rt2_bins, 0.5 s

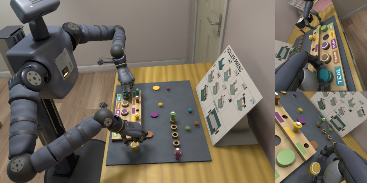R 480 -237 56, 0 0 -100, 86 51 0, 47, tips 15 16 124, 24 78 125, 6 78 125, -10 40 66, -22 39 60. L 372 81 66, 0 0 -100, -51 86 0, 31, tips 15 -23 124, 24 -68 125, 6 -69 125, -10 -43 56, -22 -41 51. Base. Camera 679 -893 848, -19 77 -61, 98 17 -9

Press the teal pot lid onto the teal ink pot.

0 128 128 111 128 128 128 131 128 128 128 128 128 128 128 128 128 128 128 128 128 128 128 127 127 120 128 128 128 211 128 128 128 128 128 128 128 128 128 128 128 128 128 128 128 128 128 128
